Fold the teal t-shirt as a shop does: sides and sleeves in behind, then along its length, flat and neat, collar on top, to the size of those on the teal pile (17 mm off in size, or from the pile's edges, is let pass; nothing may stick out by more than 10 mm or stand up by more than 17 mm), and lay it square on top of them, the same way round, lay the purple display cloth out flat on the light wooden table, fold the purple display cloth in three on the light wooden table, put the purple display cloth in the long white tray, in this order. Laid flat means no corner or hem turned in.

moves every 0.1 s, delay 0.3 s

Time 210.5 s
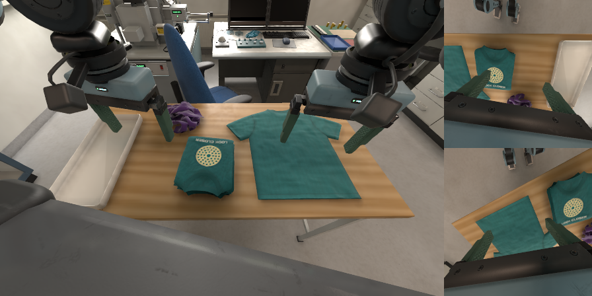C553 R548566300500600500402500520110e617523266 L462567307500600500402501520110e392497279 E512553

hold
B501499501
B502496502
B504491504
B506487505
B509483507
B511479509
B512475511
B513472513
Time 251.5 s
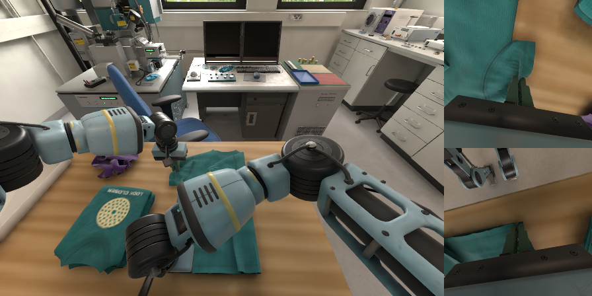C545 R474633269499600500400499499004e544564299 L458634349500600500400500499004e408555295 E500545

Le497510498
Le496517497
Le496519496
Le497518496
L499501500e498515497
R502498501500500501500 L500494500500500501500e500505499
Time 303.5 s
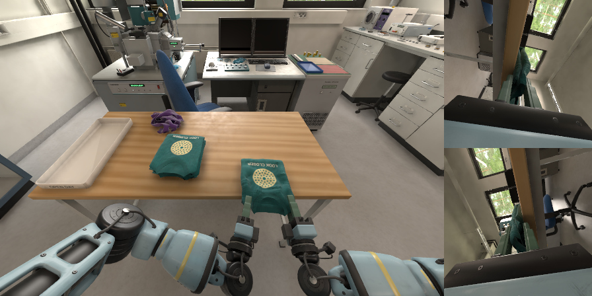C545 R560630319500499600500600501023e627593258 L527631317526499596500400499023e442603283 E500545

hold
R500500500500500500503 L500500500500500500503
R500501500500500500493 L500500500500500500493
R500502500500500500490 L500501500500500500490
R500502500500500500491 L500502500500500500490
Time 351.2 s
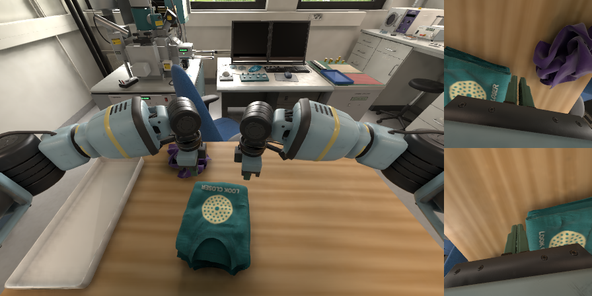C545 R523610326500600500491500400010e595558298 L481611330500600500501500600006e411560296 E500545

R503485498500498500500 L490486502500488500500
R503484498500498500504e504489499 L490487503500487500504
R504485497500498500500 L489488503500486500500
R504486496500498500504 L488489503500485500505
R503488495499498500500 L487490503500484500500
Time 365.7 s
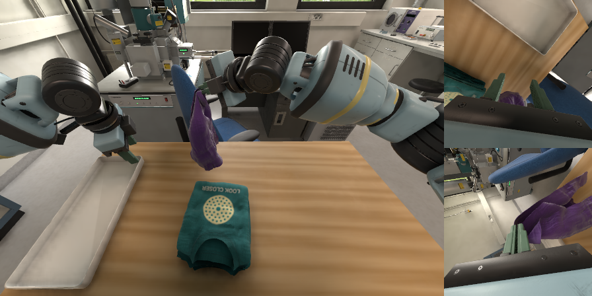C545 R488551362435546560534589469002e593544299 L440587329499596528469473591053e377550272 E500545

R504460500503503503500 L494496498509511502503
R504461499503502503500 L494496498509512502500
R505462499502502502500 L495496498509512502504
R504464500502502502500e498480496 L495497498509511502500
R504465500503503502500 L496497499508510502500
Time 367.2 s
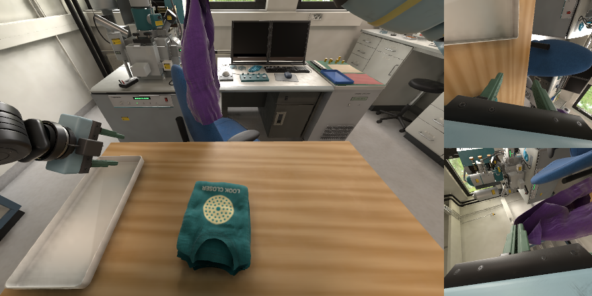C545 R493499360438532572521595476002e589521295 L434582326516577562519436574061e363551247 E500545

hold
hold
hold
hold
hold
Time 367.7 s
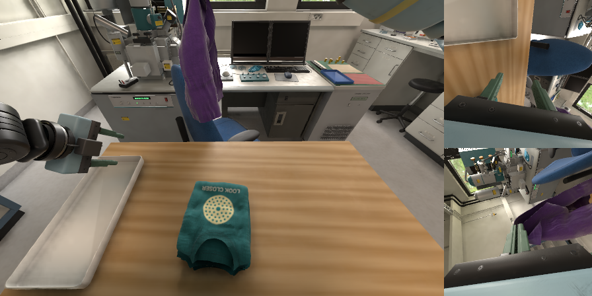C545 R493499361438531572520595476002e589521295 L434581326517577562520436574061e363551247 E500545

hold
hold
hold
B499497500
B497494500
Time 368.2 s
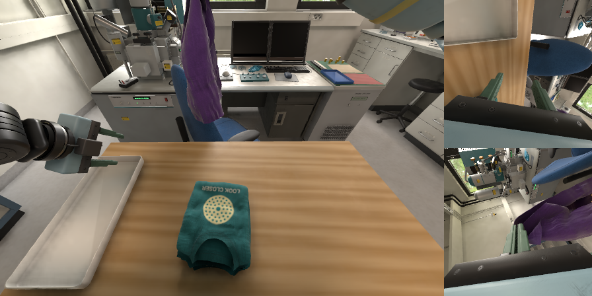C545 R493499361438531572520595476002e589521295 L434581326516577562519436574061e363551247 E500545

L501500499 B496490500
B494487500
B493483500
B491479500
B490476500
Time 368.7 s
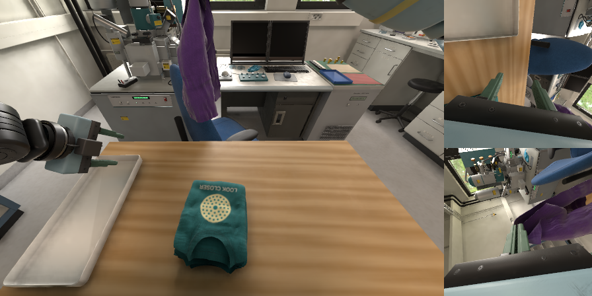C545 R493499361438531572520595476002e589521295 L434582326517577562519436574061e363551246 E500545

R502499499 B489474500
B488471500
B487468500
B486466500
B485465500
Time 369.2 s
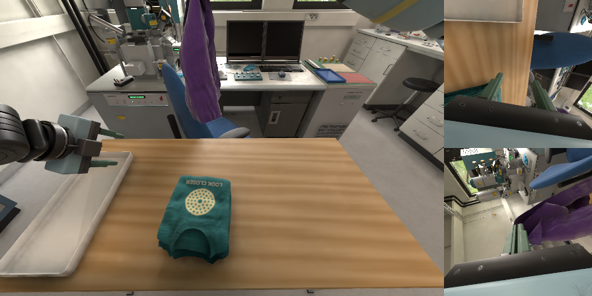C545 R493499360438531572520595476002e589521295 L434582326517577562519436574061e363551246 E500545

B484463500
L500500500 B484462500
B484462500
B484461500
B484461500
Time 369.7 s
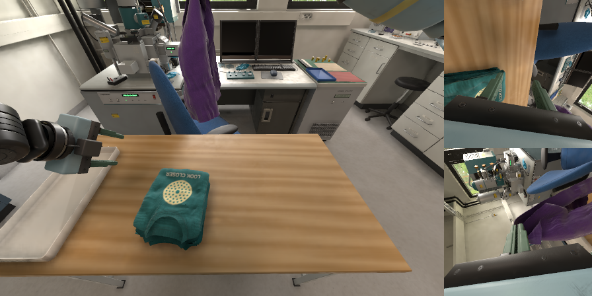C545 R493499360438531572521595476002e589521295 L434582326517577562519436574061e363551247 E500545

B484461500
B484462500
B484463500
B485464500
B486466500
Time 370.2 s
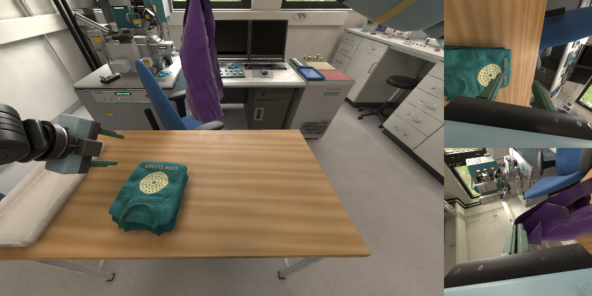C545 R493499360438531572520595476002e589521295 L434582326516577562520436574061e363551247 E500545

B487468500
B487470500
B488473501
B490476501
B492479500
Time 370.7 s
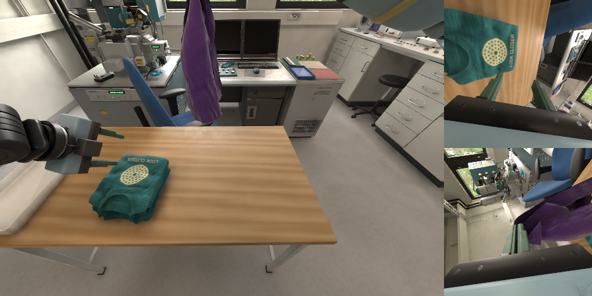C545 R493499360438531572520595476002e589521295 L434582326516577562520436574061e363551247 E500545

B493482499
B494486500
B495490500
B497493500
hold
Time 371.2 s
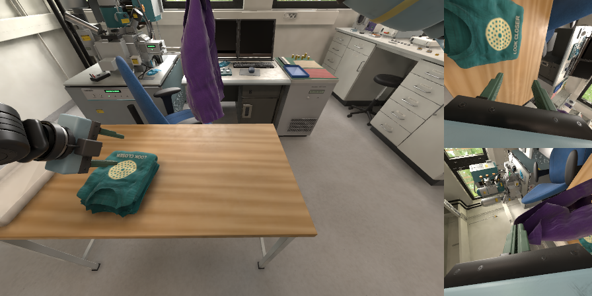C545 R493499360438531572520595476002e589521295 L434581326516577562520436574061e362551247 E500545

hold
hold
hold
hold
hold
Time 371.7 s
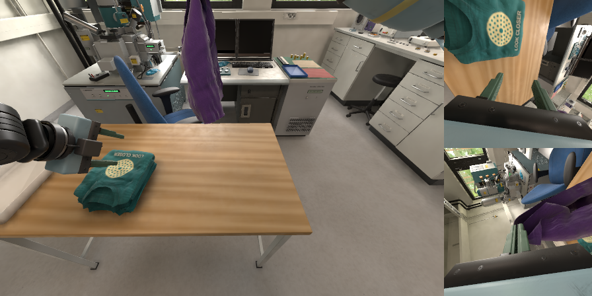C545 R493499360438531572520595476002e589521295 L434582326516577562519436574061e363551246 E500545

hold
hold
E500498
E500481
E500454
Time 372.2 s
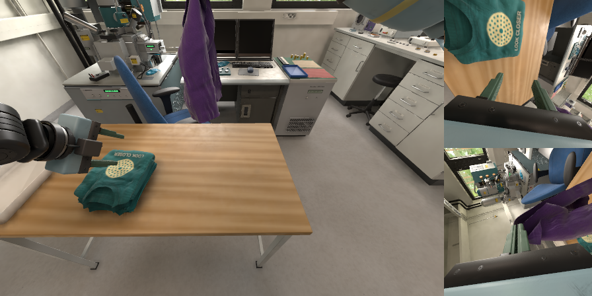C545 R493499360438531572520595476002e589521295 L434582326516577562519436574061e363551247 E500545

E500427
E500416
E500428
hold
hold
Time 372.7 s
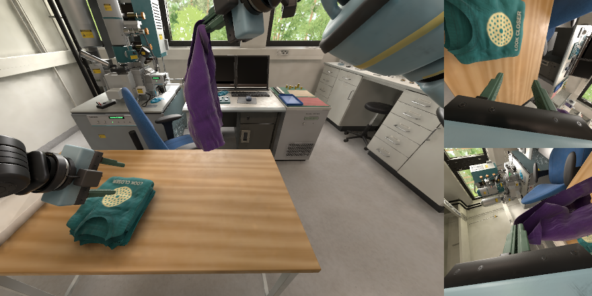C531 R493504360438531572520595476002e589526294 L434586325517577562520436574061e363556246 E500531

hold
hold
hold
hold
hold
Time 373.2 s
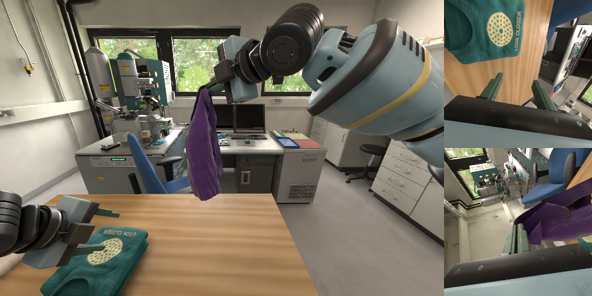C522 R494507360438531572520595476002e589529294 L434589325517577562520436574061e363559246 E500522

hold
hold
hold
hold
hold
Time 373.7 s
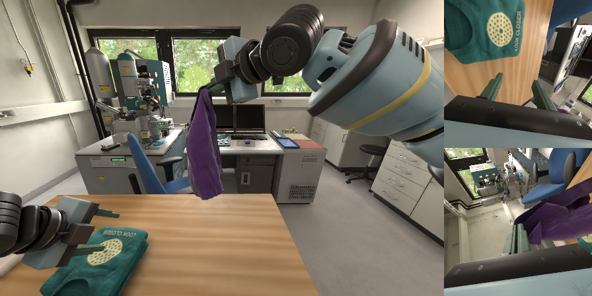C522 R494507360438531572520595476002e589529294 L434589325517577562520436574061e363559246 E500522

hold
hold
hold
hold
hold
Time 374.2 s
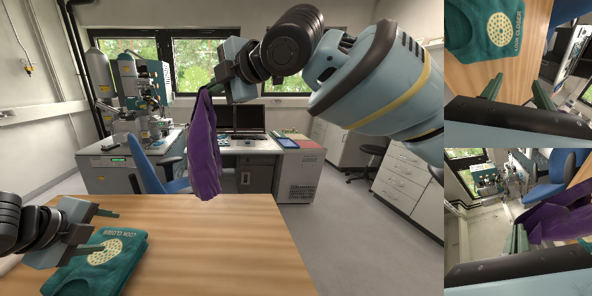C522 R494507360438531572520595476002e589529294 L434589325517577562520436574061e363559246 E500522

hold
hold
hold
hold
hold
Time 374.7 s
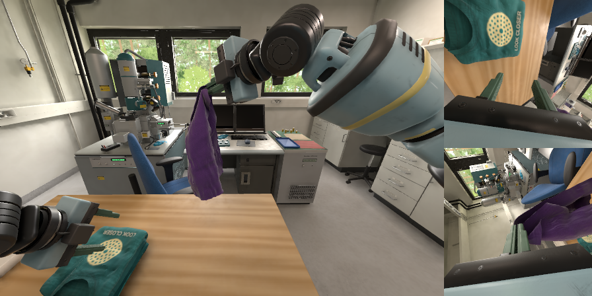C522 R494507360438531572520595476002e589529294 L434589325517577562520436574061e363559246 E500522

hold
hold
hold
hold
hold
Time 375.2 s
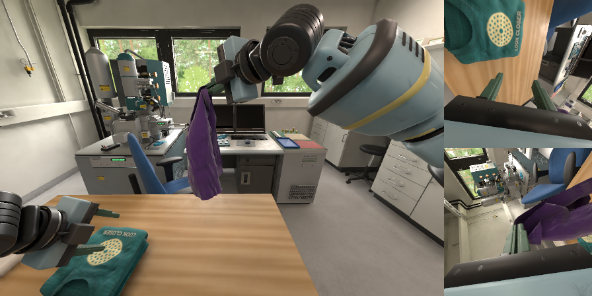C522 R494507360438531572520595476002e589529294 L434589325517577562520436574061e363559246 E500522

hold
hold
hold
hold
hold
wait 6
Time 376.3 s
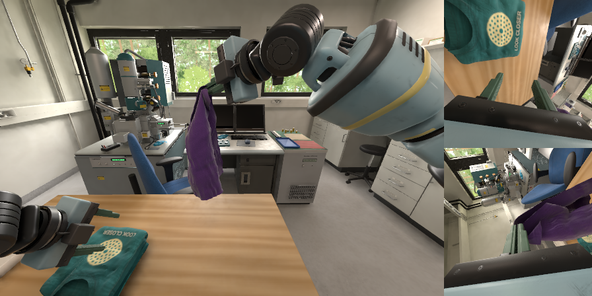C522 R494507360438531572520595476002e589529294 L434589325517577562520436574061e363559246 E500522

hold
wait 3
R501502501498501499500 L501497503
R502505501497502498500 L503494507
R502506502496502498500 L504492509
R502507502496502498500 L505492509501501501500
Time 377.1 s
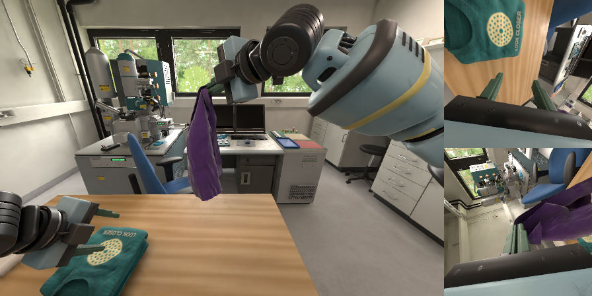C522 R494507360439532572521595475002e589529294 L434589326517577562520436574061e363558246 E500522

R502507502495503498500 L505492509
R501507502495503497500 L505491509502501502500
R502507502495503497500 L505490510503501502500
R503507502495503497500 L506490510503502502500
R503508502494503497500 L508490509503503503500
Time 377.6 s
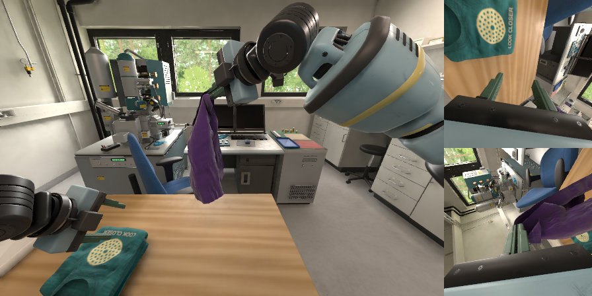C522 R495511361444541572524591467002e587527294 L436584330516576563522435573061e365558252 E500522

R502509503494504497500 L509489509504503504497
R502509503494504497500 L509488509504503504500
R503509502494503497500 L509488509505503505500
R503509503494503497500 L510487509506504506500
R503509503494504497500 L511487509507505506500
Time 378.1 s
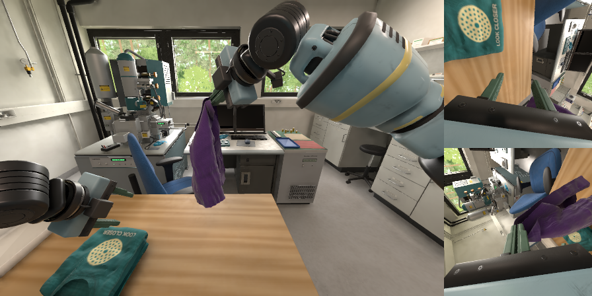C522 R496515362451551570526586456002e584526294 L440579336515573567529432567058e368557259 E500522

R503509503494504496500 L512487508508505507500
R503510503494503496500 L512487507508506508497
R502510503494503497500 L514487506509507508500
R503510503494504497500 L514487506509507508500
R503509502494504497500 L515487506510507509500
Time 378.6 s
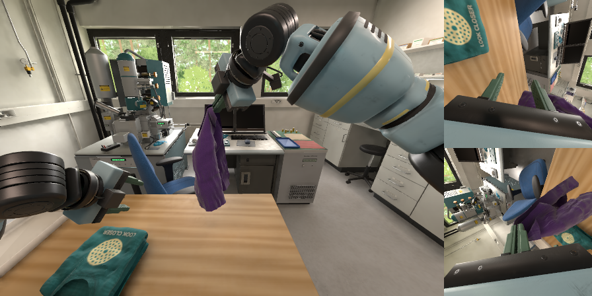C522 R498520364459562567529578445002e580524294 L446572340513565575543429555055e373555265 E500522

R502509502494503497500 L515487505511507510497
R503510503495503497500 L516487504511508510500e507494508
R503510503495503497500 L516487504511508511500
R502510503495503497500 L516487503512508511500
R502509503495503497500 L516488502512508511497
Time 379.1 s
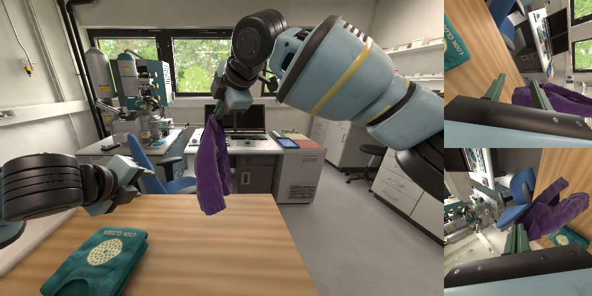C522 R499526365467571562529570435002e575524295 L454565343513552584562429534052e376553270 E500522

R502509502495503497500 L517488502512509511500
R502509502495503497500 L517488502512509512500
R502509503495503498500 L517489501512509512500
R502508503496502498500 L517489500512509511500
R502508502496502498500 L517489500512509511500
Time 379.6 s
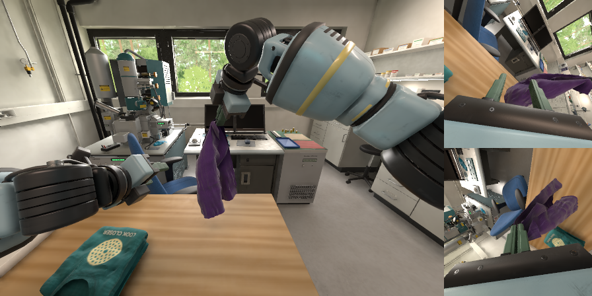C522 R500531367474578557529562428002e570524295 L463558344518536592580440508049e380552274 E500522

R502508502496502498500 L517490500512508511496
R501508502497502498500 L516491499512508510500
R501508502497502498500 L516492499511508510500
R501507502497502499500 L515492499510507509500
R501506502497501499500 L515492499509507509500
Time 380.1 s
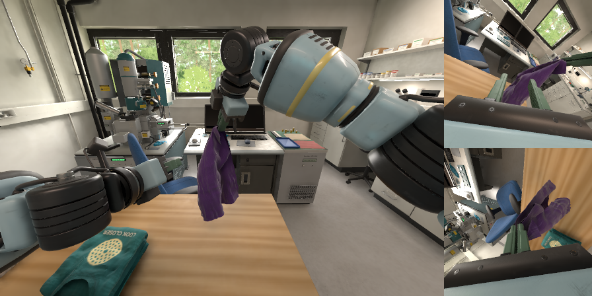C522 R501535368479583552528556422002e566524295 L472552344527520594590459483045e382551277 E500522

R501506502498501499500 L515494499509507508500
R501506501498501499500 L513494499509506508497e503495502
R501506502498501499500 L512494499508505507500
R501505502498501499500 L512494499507505506500
R501505501499501499500 L512497499506505506500
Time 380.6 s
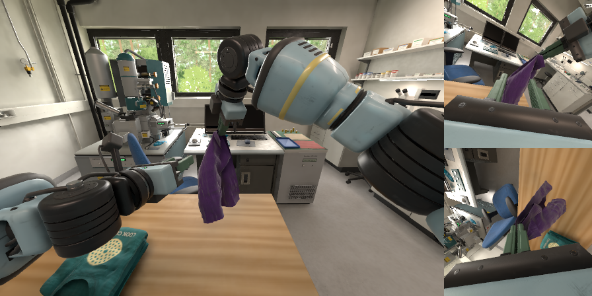C522 R502539369482586548528552419002e563525296 L480549344536509593591478466042e384550278 E500522

R501505501499501499500 L511497498505504505500
R501505501499501499500 L510497498504503504500
R500504501 L510496499504503504500
R500504501 L509497500504503504500
R500504501499500500500 L508498500503502503500
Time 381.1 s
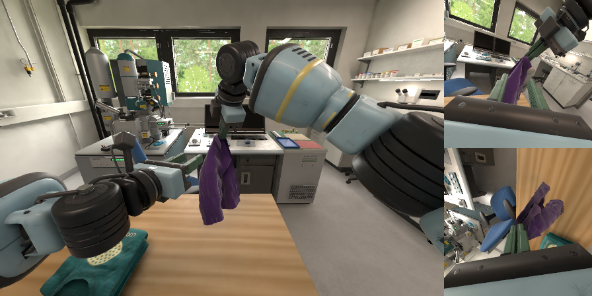C522 R502542370485587547527549417002e562526296 L486547343543503590590492457042e386549280 E500522

R500504501 L507499499502501502500
R500503500 L506498499502501501500
R500502500 L505499500501501501500
R500502501 L505500500501501501500
R500502501 L505500500
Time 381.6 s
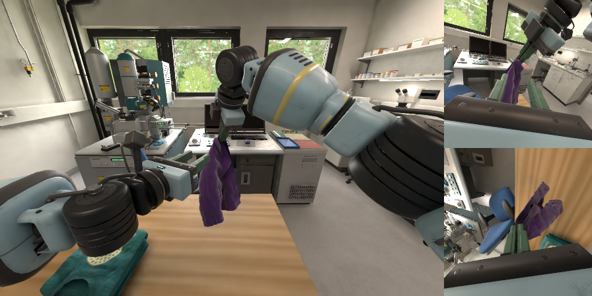C522 R502544370485588546527548417002e562527296 L491546343546500589589499454042e389549282 E500522

R500502501 L504500500
R500501500500501499500e499496498
L501500500
R500499500500500500500
hold
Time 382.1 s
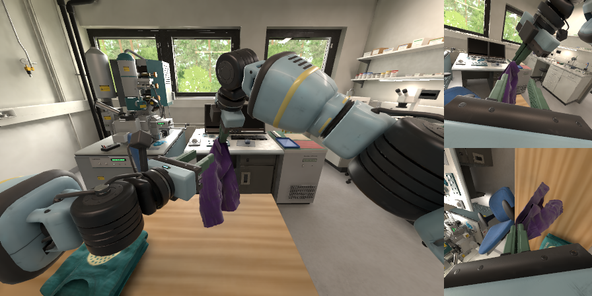C522 R502545371485588546527548416002e561527296 L493545343547500588588500453042e390548283 E500522

L500500500
hold
hold
hold
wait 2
L504501503500496500495
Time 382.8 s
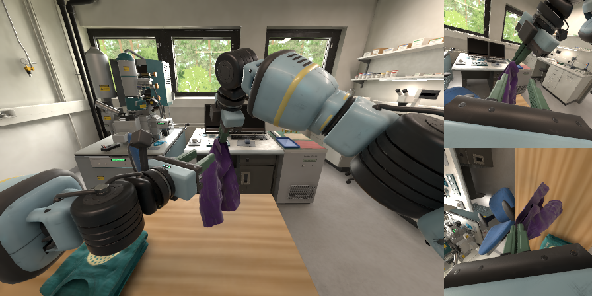C522 R502544371485588546527548416002e562526296 L493545343547500588588500453042e390548283 E500522

L508502507500491500492
L512503510500488500500
L512503512500487500496
L511503513500487500500
L510502514500489500497
L508502515500491500500
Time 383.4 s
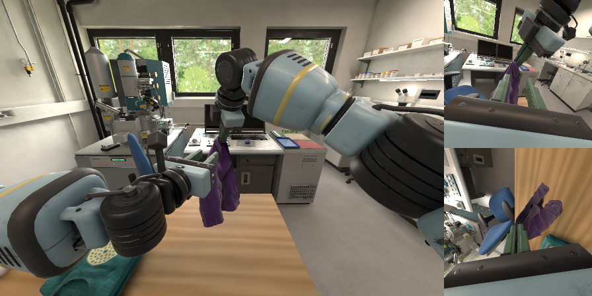C522 R502544371486588546527548416002e561526296 L497546347533500595595500467030e402548291 E500522

L507501516500493500500
L506501516500495500500
L505500516500497500497e510496503
L504500515
L503500514
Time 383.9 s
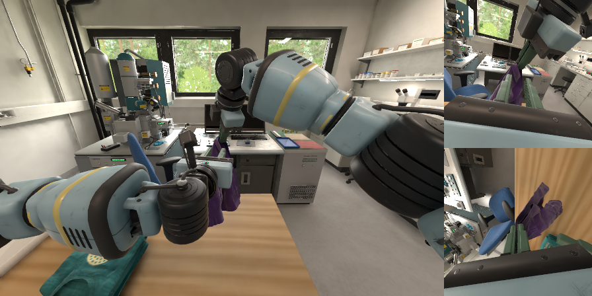C522 R502544371486588546527548416002e561526296 L501547355517500598598500483027e414548296 E500522

L502502512
L501500510
L501500505500500500500
hold
L500500500
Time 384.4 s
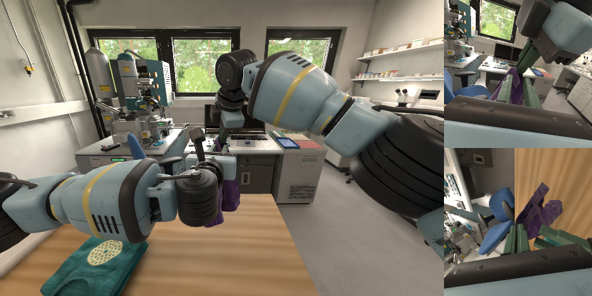C522 R502545371485588546527548416002e562527296 L503548362516500599599500484024e417548297 E500522

hold
L500500500500500500490
L499500501
L499500502500500500484
L499500502
L500500501
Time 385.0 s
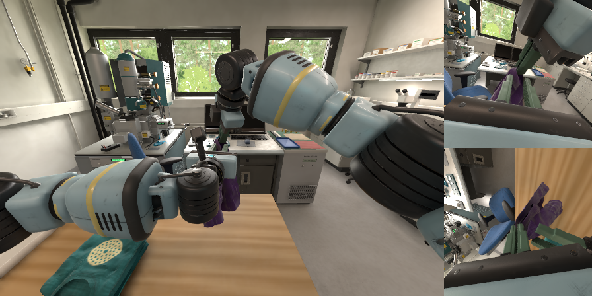C522 R502545371485588546527548416002e562526296 L503548363516500599599500484014e417548297 E500522

hold
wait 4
R501500500500500500508
R503500501
R505500502
R506499503
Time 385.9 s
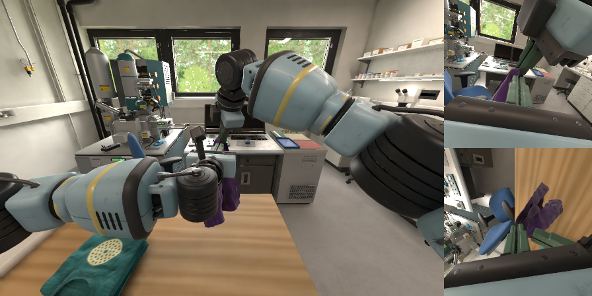C522 R502545371485588546527548417003e562527296 L503548363516500599599500484002e417548297 E500522

R507499504
R509499505
R512500506
R514499508
R516499509500501500508
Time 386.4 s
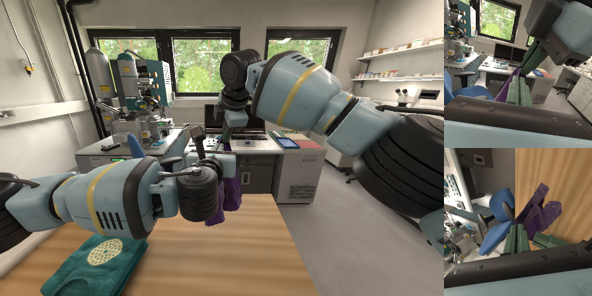C522 R505544372485588545527548416003e563527296 L503548364516500599599500484002e417548297 E500522

R517499509500501500508
R515500508500500500508
R515499507
R514499507
R512499506
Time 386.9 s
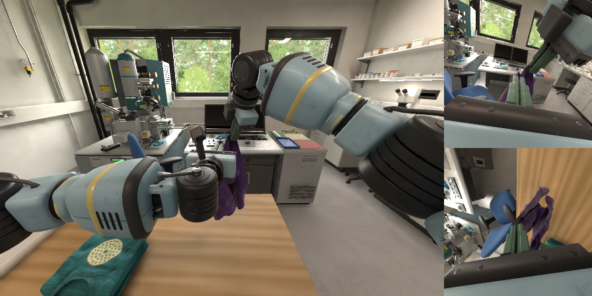C522 R513544376485588545527548416002e566527297 L503548363516500599599500484002e417548297 E500522

R507499504
hold
hold
hold
hold
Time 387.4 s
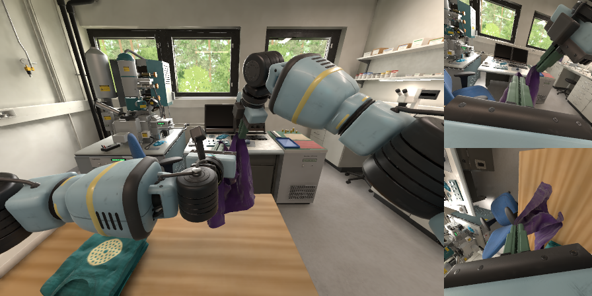C522 R518544379485588545527548416002e567527297 L503548363516500599599500484002e417548297 E500522

hold
hold
R499500500
hold
hold
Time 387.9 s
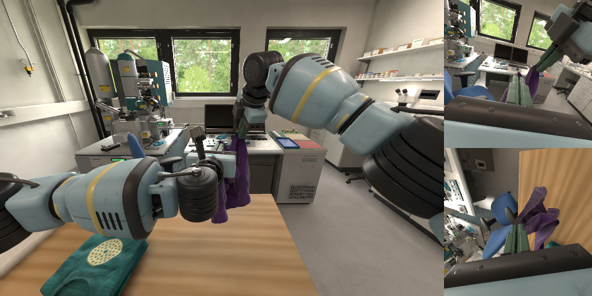C522 R518544379485588545527548416002e567527297 L503548363516500599599500484002e417548297 E500522

hold
hold
hold
hold
hold
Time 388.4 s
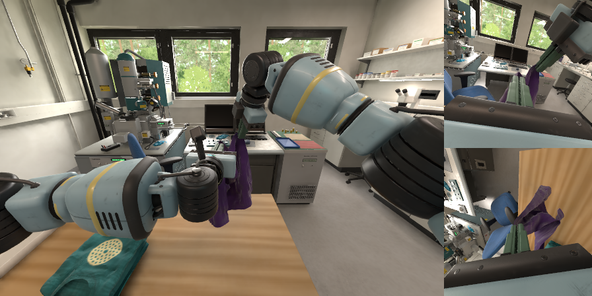C522 R517544379485588545527548416002e567527297 L503548363516500599599500484002e417548297 E500522

hold
hold
hold
hold
hold
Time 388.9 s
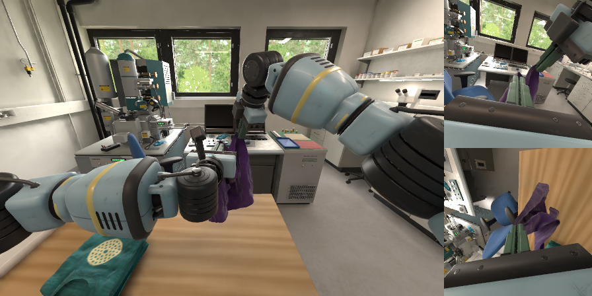C522 R517544379485588545527548416002e567527297 L503548363516500599599500484002e417548297 E500522

hold
hold
hold
hold
hold
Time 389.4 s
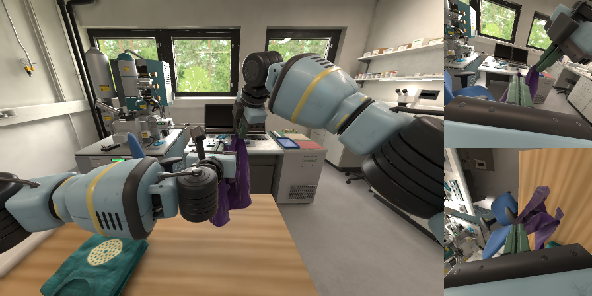C522 R517544379485588545527548416002e567527297 L503548363516500599599500484002e417548297 E500522

hold
hold
hold
hold
hold
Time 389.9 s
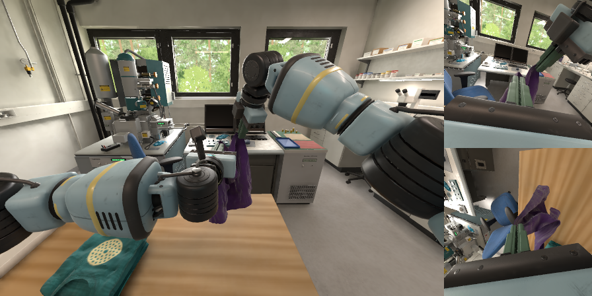C522 R517544379485588545527548416002e567527297 L503548363516500599599500484002e417548297 E500522

hold
hold
hold
hold
hold
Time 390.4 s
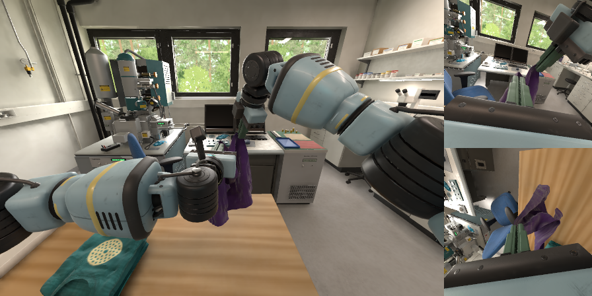C522 R517544379485588545527548416002e567527297 L503548363516500599599500484002e417548297 E500522

hold
hold
hold
hold
hold
